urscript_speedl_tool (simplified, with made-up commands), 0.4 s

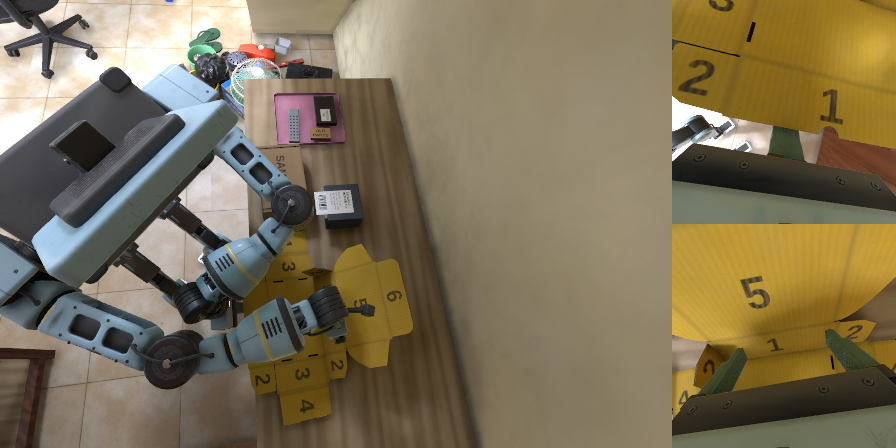R 117 934 111, 20 98 3, 23 -2 -97, 110. L -133 1006 135, 42 90 7, 17 -1 -99, 0. Base. Camera 1022, 11 92 37, 99 -12 0

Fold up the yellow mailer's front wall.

right: speedl(in_tool([-0.213, -0.001, 0.053, 0.03, -0.67, -0.21]), a=5)
right: rq_move(0)
left: speedl(in_tool([0.000, 0.000, 0.000, 0.00, 0.00, 0.00]), a=5)
left: rq_move(254)
set_base([0.000, 0.000, 0.000])
